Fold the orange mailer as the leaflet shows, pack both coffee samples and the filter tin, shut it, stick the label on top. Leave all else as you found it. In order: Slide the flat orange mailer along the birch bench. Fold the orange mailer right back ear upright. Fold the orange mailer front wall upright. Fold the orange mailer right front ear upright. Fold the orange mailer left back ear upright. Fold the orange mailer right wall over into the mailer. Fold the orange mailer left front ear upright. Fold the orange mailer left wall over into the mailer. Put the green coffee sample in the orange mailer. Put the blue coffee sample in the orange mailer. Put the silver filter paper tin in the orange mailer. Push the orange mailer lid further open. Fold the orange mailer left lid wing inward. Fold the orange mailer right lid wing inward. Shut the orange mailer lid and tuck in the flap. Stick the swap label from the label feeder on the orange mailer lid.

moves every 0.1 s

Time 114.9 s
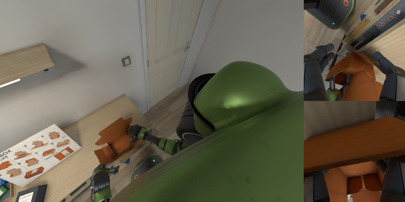C555 R450736318477595480555496417068t500456645i512541646m488541646e544655277 L424722261508595529403501524093t500556646i512445647m488445647e469642167

L508509510517510525500
L506510517517509525500
Ri500492501 L502506525516508524500
L498500532512509519500
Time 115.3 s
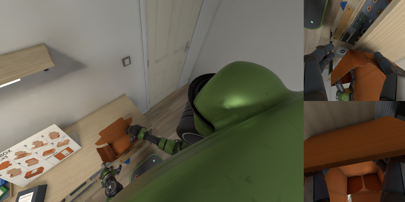C555 R450736318477595480555496417068t500457646i512541646m488541646e545655277 L426725266485586548411466532093t500555646i512445647m488445647e447640160

L496497534504509512500
Rt500496501i500492501 L495496532495509507500
Rt500496501 L496495529489509505500t500501500
L497494526485510504500
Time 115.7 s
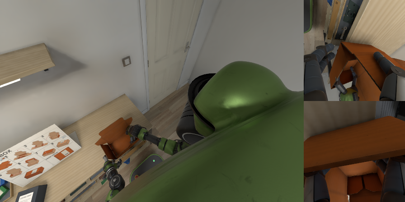C555 R450736318476595480555496417067t500457646i512542646m488541646e545655277 L425724276480585549420456542093t500555646i512445647m488445647e448644166

L498493523484510504500
L501493518484508505500
L505494515486507506500
L508497513488508506500
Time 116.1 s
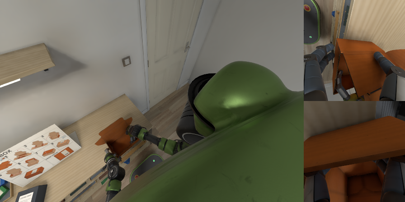C555 R450736318476595480555496417067t500457646i512542646m488541646e545655276 L426721283478591535428461558093t500556646i512445647m488445647e449647173

Rt500496500 L509500514490509505500
L511503517489508502500
L512507518487505499500
Rt500497500 L511512518485503496500
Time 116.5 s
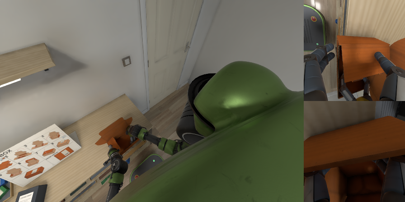C555 R450736318477595480555496417068t500457645i512541646m488541646e545655277 L430721287477594524435467568095t500557645i512445647m488445647e447650180

Ri500493502 L507515514483502493500
L502517510483500490500
L499520506483499489500t500498500
Rt500497501 L498526504485496491500
